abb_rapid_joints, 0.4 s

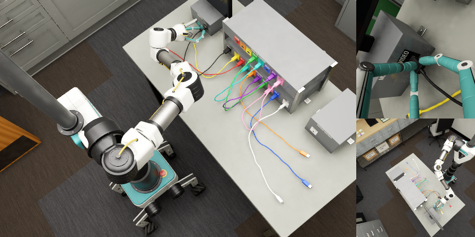R joints 77 -14 -117 70 26 -72 -70, 691 265 50, 81 3 -58, -58 -3 -81, 8, tips 0 -3 194, 14 6 198, -13 4 198. Torso joints 396. Base. Camera 144 -611 1428, 11 38 -92, 79 -60 -15
MoveAbsJ [77.0,-13.7,-117.3,70.1,25.8,-72.0,-70.0], vmax, fine, tool0;
g_MoveTo 8.2;
Set_thumb [0.0,-3.0,194.1];
Set_index [13.7,5.7,197.7];
Set_middle [-13.0,4.4,197.9];
Set_torso [396.2];
Set_base [0.0,0.0,0.0];

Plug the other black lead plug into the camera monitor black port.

MoveAbsJ [77.2,-15.2,-118.2,67.4,27.4,-72.0,-69.5], vmax, fine, tool0;
g_MoveTo 9.2;
Set_thumb [0.0,3.4,192.1];
Set_index [-12.4,-7.1,186.6];
Set_middle [13.2,-7.5,186.4];
Set_base [0.2,0.2,0.0];
